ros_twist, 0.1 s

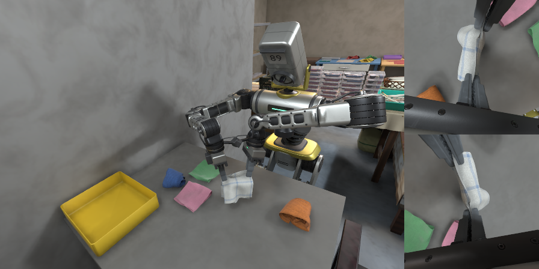R 471 -50 136, -5 21 -98, 66 74 13, 3. L 394 13 136, 23 -5 -97, -66 -75 -12, 3. Base. Camera 943 330 637, -63 -63 -45, -68 73 -8

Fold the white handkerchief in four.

right_twist: {linear: {x: 0.084, y: -0.016, z: 0.014}, angular: {x: 0.11, y: -0.09, z: -0.47}}
right_gripper: {position: 0.004}
left_twist: {linear: {x: 0.113, y: 0.021, z: 0.012}, angular: {x: 0.16, y: -0.13, z: -0.45}}
left_gripper: {position: 0.003}
cmd_vel: {linear: {x: 0.000, y: 0.000}, angular: {z: 0.00}}
